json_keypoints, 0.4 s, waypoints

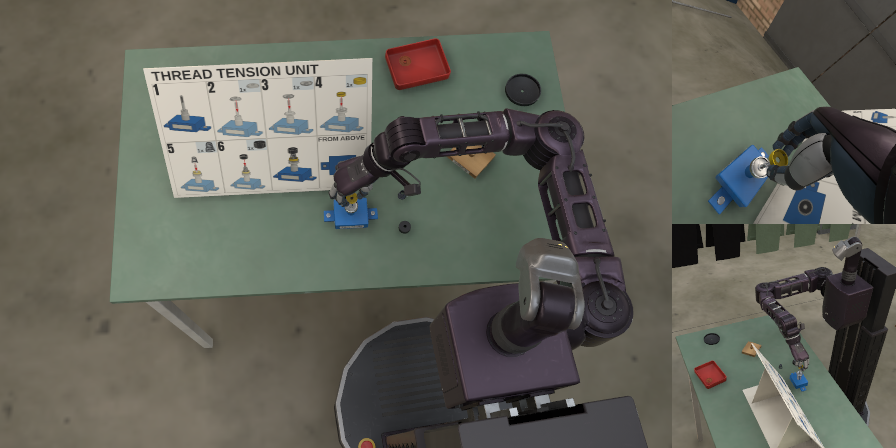R 388 172 106, 1 -1 -100, -12 99 -1, 17, tips 13 23 104, 20 53 106, 5 54 105, -9 35 51, -18 33 46. Base. Camera -66 281 1278, 33 -6 -94, -15 -99 0
{"arm": {"points": [387.6, 172.9, 226.1, 390.6, 153.7, 106.2, 386.0, 190.6, 105.9], "thumb": [12.6, 23.4, 104.3], "index": [19.9, 52.6, 105.8], "middle": [5.4, 53.9, 105.2], "ring": [-8.7, 34.6, 51.1], "little": [-18.4, 33.4, 46.3]}, "base": [0.0, 0.0, 0.000]}

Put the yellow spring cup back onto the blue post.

{"arm": {"points": [387.1, 171.8, 223.5, 389.2, 159.9, 103.5, 386.5, 182.1, 103.4], "thumb": [13.4, 29.6, 102.9], "index": [19.2, 48.5, 104.8], "middle": [5.4, 51.3, 104.4], "ring": [-8.9, 34.8, 51.0], "little": [-18.2, 33.4, 46.3]}, "base": [0.1, -0.1, 0.000]}
